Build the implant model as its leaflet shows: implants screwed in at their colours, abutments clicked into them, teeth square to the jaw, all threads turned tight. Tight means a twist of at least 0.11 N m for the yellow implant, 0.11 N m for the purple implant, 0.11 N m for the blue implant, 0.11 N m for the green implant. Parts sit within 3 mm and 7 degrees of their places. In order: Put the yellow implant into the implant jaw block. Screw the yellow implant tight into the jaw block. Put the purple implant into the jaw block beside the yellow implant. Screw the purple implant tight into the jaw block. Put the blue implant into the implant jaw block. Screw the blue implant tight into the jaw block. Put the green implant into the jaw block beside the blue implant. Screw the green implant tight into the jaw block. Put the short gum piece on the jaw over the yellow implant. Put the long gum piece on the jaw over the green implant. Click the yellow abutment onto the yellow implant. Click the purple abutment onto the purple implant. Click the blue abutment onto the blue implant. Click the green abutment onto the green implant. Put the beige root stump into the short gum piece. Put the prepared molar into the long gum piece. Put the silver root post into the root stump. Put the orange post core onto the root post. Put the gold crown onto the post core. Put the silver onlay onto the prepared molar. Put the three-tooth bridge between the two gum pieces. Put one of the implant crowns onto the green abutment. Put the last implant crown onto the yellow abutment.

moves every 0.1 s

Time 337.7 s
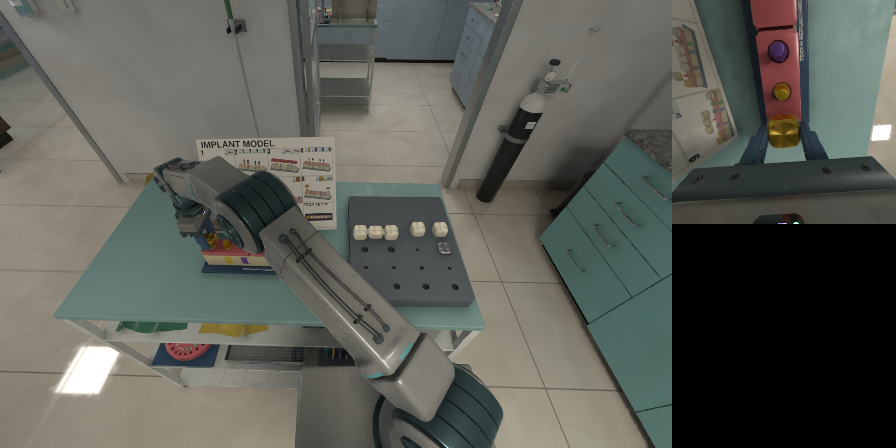C548 R409660377500600500497500400040e472574322

hold
hold
R500501500500500500513
hold
hold
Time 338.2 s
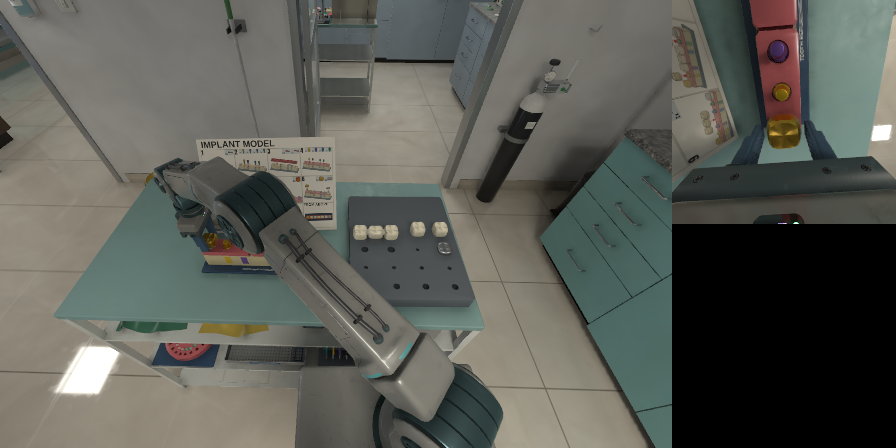C548 R409661377500600500497500400053e472574322

hold
R501499500
hold
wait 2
R500487500
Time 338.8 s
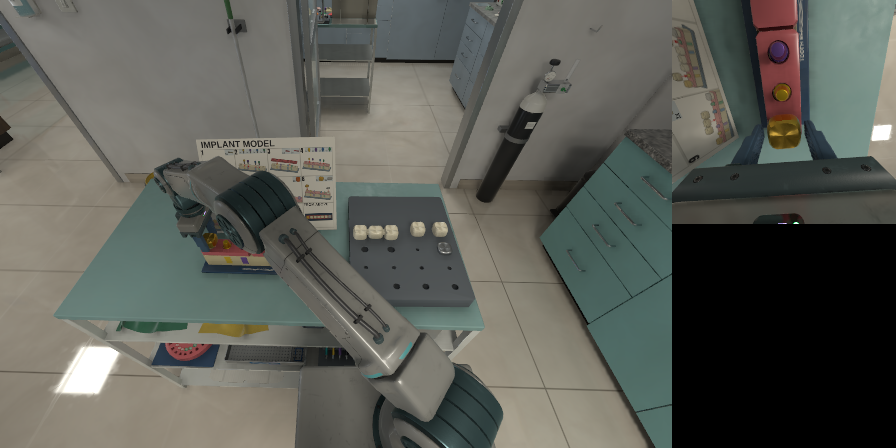C548 R409661377500600500497500400053e472574322

R503475500
R520471500e512472492
R541480500
R555489501
